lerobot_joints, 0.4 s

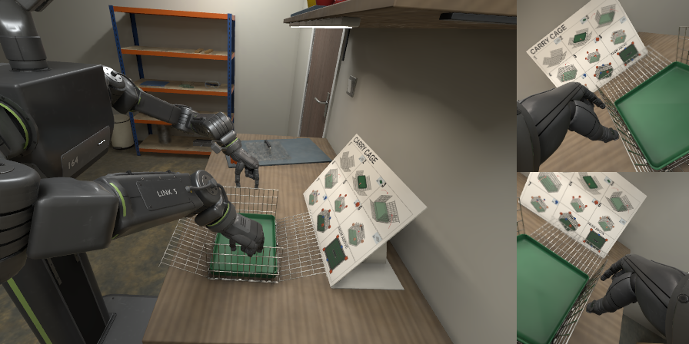R joints 104 46 -124 117 45 -49 96, 521 -141 970, 0 18 -98, 100 -1 0, 30, tips 13 10 106, 13 69 107, 5 37 54, -8 34 49, -18 34 45. L joints 45 44 -53 119 36 -79 63, 510 123 971, 0 -17 -98, -100 2 -1, 28, tips 12 -11 106, 13 -68 108, 5 -36 54, -8 -34 50, -18 -33 45. Torso joints 770. Base. Camera 525 -568 1409, 2 87 -49, 100 1 6
{"right_j1.pos": 103.9, "right_j2.pos": 46.5, "right_j3.pos": -124.0, "right_j4.pos": 116.9, "right_j5.pos": 45.4, "right_j6.pos": -49.1, "right_j7.pos": 96.2, "right_grip.pos": 37, "right_thumb_x.pos": 12.7, "right_thumb_y.pos": 10.0, "right_thumb_z.pos": 106.5, "right_index_x.pos": 12.6, "right_index_y.pos": 68.7, "right_index_z.pos": 107.4, "right_middle_x.pos": 5.4, "right_middle_y.pos": 36.8, "right_middle_z.pos": 54.3, "right_ring_x.pos": -8.1, "right_ring_y.pos": 33.8, "right_ring_z.pos": 48.9, "right_little_x.pos": -18.0, "right_little_y.pos": 33.9, "right_little_z.pos": 44.5, "left_j1.pos": 45.4, "left_j2.pos": 43.5, "left_j3.pos": -53.5, "left_j4.pos": 119.1, "left_j5.pos": 35.5, "left_j6.pos": -79.3, "left_j7.pos": 62.6, "left_grip.pos": 35, "left_thumb_x.pos": 12.3, "left_thumb_y.pos": -11.4, "left_thumb_z.pos": 106.3, "left_index_x.pos": 12.8, "left_index_y.pos": -68.4, "left_index_z.pos": 107.9, "left_middle_x.pos": 5.1, "left_middle_y.pos": -36.3, "left_middle_z.pos": 54.3, "left_ring_x.pos": -8.3, "left_ring_y.pos": -33.7, "left_ring_z.pos": 49.6, "left_little_x.pos": -17.8, "left_little_y.pos": -33.3, "left_little_z.pos": 44.8, "t1.pos": 769.6, "forward.pos": 0.0, "left.pos": 0.0, "turn_left.pos": 0.0}

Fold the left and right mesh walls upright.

{"right_j1.pos": 102.3, "right_j2.pos": 32.7, "right_j3.pos": -122.7, "right_j4.pos": 97.9, "right_j5.pos": 56.6, "right_j6.pos": -42.4, "right_j7.pos": 85.2, "right_grip.pos": 52, "right_thumb_x.pos": 13.0, "right_thumb_y.pos": 1.8, "right_thumb_z.pos": 99.4, "right_index_x.pos": 13.2, "right_index_y.pos": 77.2, "right_index_z.pos": 100.3, "right_middle_x.pos": 5.4, "right_middle_y.pos": 36.8, "right_middle_z.pos": 62.3, "right_ring_x.pos": -8.1, "right_ring_y.pos": 33.8, "right_ring_z.pos": 55.9, "right_little_x.pos": -18.0, "right_little_y.pos": 32.9, "right_little_z.pos": 50.5, "left_j1.pos": 53.9, "left_j2.pos": 47.5, "left_j3.pos": -69.7, "left_j4.pos": 133.2, "left_j5.pos": 33.7, "left_j6.pos": -75.8, "left_j7.pos": 75.5, "left_grip.pos": 43, "left_thumb_x.pos": 12.8, "left_thumb_y.pos": -9.2, "left_thumb_z.pos": 90.9, "left_index_x.pos": 12.6, "left_index_y.pos": -71.3, "left_index_z.pos": 92.5, "left_middle_x.pos": 5.1, "left_middle_y.pos": -36.3, "left_middle_z.pos": 62.3, "left_ring_x.pos": -8.3, "left_ring_y.pos": -33.7, "left_ring_z.pos": 55.6, "left_little_x.pos": -17.8, "left_little_y.pos": -32.3, "left_little_z.pos": 49.8, "t1.pos": 769.8, "forward.pos": 0.0, "left.pos": 0.2, "turn_left.pos": 0.0}
